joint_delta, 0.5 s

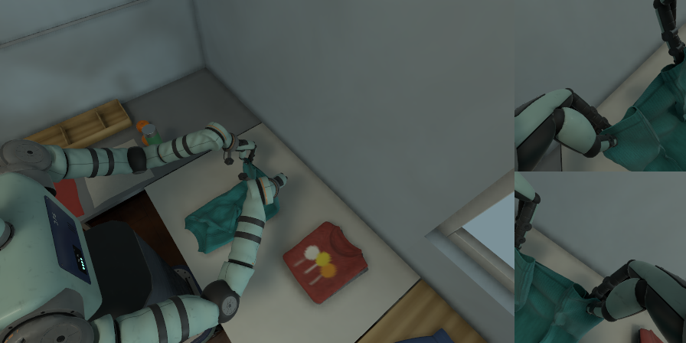R joints 59 19 -38 69 52 -71 65, 637 -24 164, 3 28 -96, 99 9 5, 0, tips 12 30 105, 19 39 105, 4 42 106. L joints 48 16 -19 78 42 -89 58, 630 121 162, 5 -11 -99, -100 -1 -5, 1, tips 14 -23 104, 18 -37 104, 3 -36 104. Torso joints 290. Base. Camera 347 -417 980, 28 49 -83, 84 -54 -3

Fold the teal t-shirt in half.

R453528501640479422577501t501510497i498493497m500495498 L446506509624514440527499t501484495i498509495m501503498
